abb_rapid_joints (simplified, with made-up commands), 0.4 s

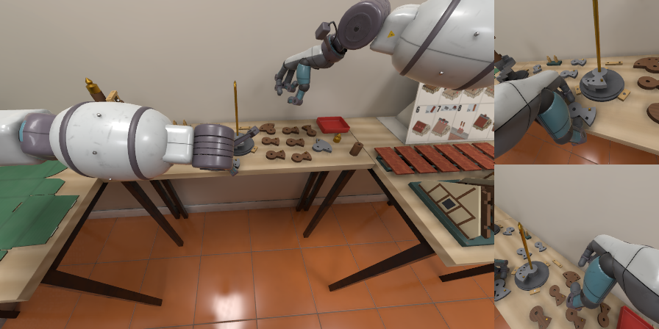R joints 134 56 -91 105 -90 55 -144, 789 -164 165, -10 28 -96, 94 34 0, 27, tips 24 25 133, 25 91 135, 9 54 93. L joints 123 39 -100 130 42 -94 133, 663 43 -1, 18 -23 -96, -82 -57 -2, 26, tips 24 -26 133, 25 -91 135, 9 -54 93. Torso joints 284. Base. Camera 256 -5 432, 68 -4 -73, -6 -100 0
T_ROB_R: MoveAbsJ [134.5,56.2,-91.3,104.5,-89.9,54.5,-143.8], v10, fine, tool0;
T_ROB_R: g_MoveTo 26.6;
T_ROB_R: Set_thumb [24.1,25.4,133.1];
T_ROB_R: Set_index [24.6,90.8,135.3];
T_ROB_R: Set_middle [8.7,53.9,92.6];
T_ROB_L: MoveAbsJ [123.1,38.7,-99.6,129.5,41.5,-94.5,132.8], v10, fine, tool0;
T_ROB_L: g_MoveTo 26.0;
T_ROB_L: Set_thumb [24.3,-26.1,132.6];
T_ROB_L: Set_index [24.6,-90.9,134.9];
T_ROB_L: Set_middle [8.5,-54.1,92.8];
Set_torso [283.6];
Set_base [0.0,0.0,0.0];

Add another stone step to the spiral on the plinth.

T_ROB_R: MoveAbsJ [134.4,56.2,-91.3,104.5,-89.9,54.5,-143.8], v10, fine, tool0;
T_ROB_R: g_MoveTo 26.8;
T_ROB_R: Set_thumb [24.3,24.9,133.2];
T_ROB_R: Set_index [24.3,91.4,135.2];
T_ROB_R: Set_middle [8.8,53.9,92.4];
T_ROB_L: MoveAbsJ [123.0,38.6,-99.7,129.4,41.3,-94.5,132.9], v10, fine, tool0;
T_ROB_L: g_MoveTo 12.8;
T_ROB_L: Set_thumb [24.3,-36.3,132.8];
T_ROB_L: Set_index [25.7,-80.3,134.9];
T_ROB_L: Set_middle [8.5,-54.2,92.9];
